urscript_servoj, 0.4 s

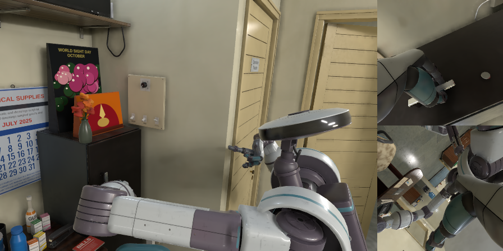R joints 9 46 54 136 148 -86 -143, 353 -312 1263, 64 77 6, -73 62 -29, 83, tips 21 -14 152, 22 125 154, 8 55 93. L joints 120 24 -120 88 -27 -28 49, 945 -63 1033, 98 0 -21, 0 100 1, 17, tips 21 -36 154, 30 -74 155, 6 -74 155. Torso joints 471. Camera 64 792 1678, 44 -86 -24, -88 -46 5
servoj([0.1638, 0.8002, 0.9511, 2.3802, 2.5851, -1.5017, -2.4971]) # right
rq_move(76) # right
set_thumb([0.021, -0.014, 0.152]) # right
set_index([0.022, 0.125, 0.154]) # right
set_middle([0.008, 0.055, 0.093]) # right
servoj([2.0902, 0.4229, -2.0989, 1.5424, -0.4798, -0.4924, 0.8563]) # left
rq_move(218) # left
set_thumb([0.021, -0.036, 0.154]) # left
set_index([0.030, -0.074, 0.155]) # left
set_middle([0.006, -0.074, 0.155]) # left
set_torso([0.471])

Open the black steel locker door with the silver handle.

rq_move(77) # right
set_index([0.022, 0.130, 0.153]) # right
servoj([2.0655, 0.4291, -2.0689, 1.5365, -0.5141, -0.4934, 0.8902]) # left
rq_move(255) # left
set_thumb([0.025, -0.069, 0.141]) # left
set_index([0.030, -0.053, 0.146]) # left
set_middle([0.007, -0.064, 0.150]) # left
